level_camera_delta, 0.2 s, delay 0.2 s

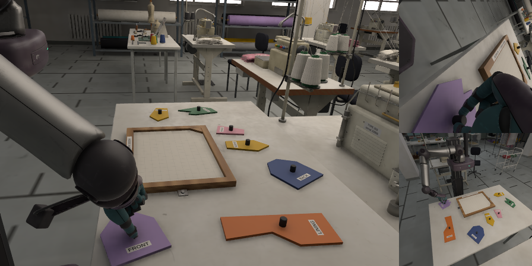R -113 403 453, 29 95 14, -44 0 90, 3, tips 15 33 124, 16 57 125, 7 44 69, -10 40 61, -20 39 55. Base. Camera 427, 2 40 91, 100 -4 0

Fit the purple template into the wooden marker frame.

R500449510500505500497t501511497i502489496m500500500r500500501l501500500 B500500500
